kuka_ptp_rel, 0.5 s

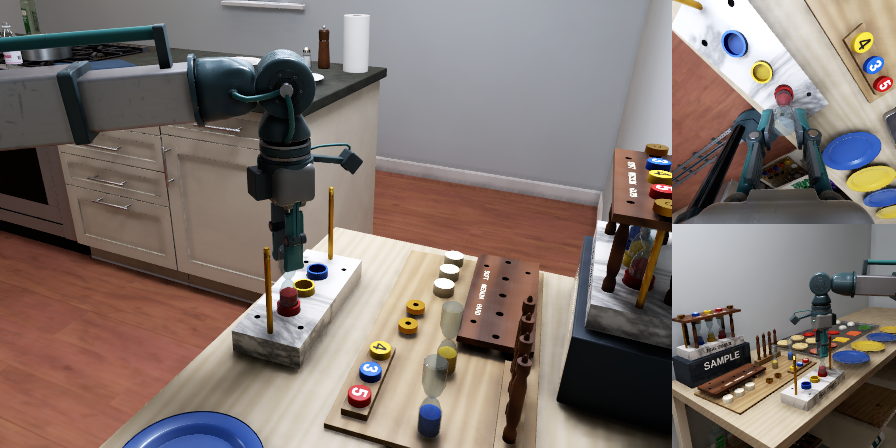R joints -33 94 101 101 0 -95 -21, 605 356 126, 0 -1 -100, 81 -59 0, 25. Torso joints 692. Base. Camera 936 -220 488, -37 82 -43, 91 42 1

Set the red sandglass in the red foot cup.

PTP_REL {A1 0.00, A2 -0.09, A3 -0.1, A4 -0.1, A5 0.00, A6 0.15, A7 0.00}
GRIP(36.7)
